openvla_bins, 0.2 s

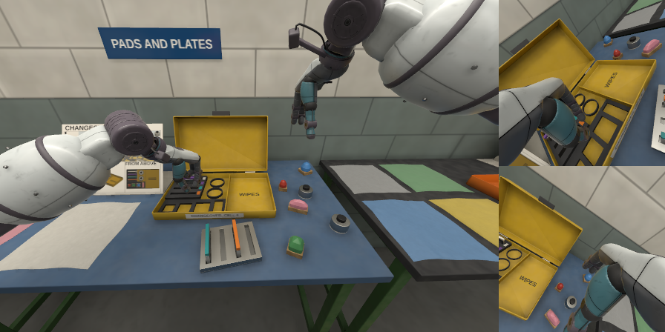R 154 -118 484, 0 88 48, 0 -48 88, 119, tips 21 -14 152, 30 130 154, 6 130 155. L -203 66 580, -1 86 52, -48 45 -75, 4, tips 21 -41 153, 24 -76 155, 9 -54 93. Base. Camera 1302, 0 -88 -48

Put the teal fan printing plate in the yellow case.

128 128 128 128 128 128 255 128 128 128 128 128 128 128 128 128 139 138 109 128 151 142 9 128 128 128 128 128 128 128 128 128 128 128 128
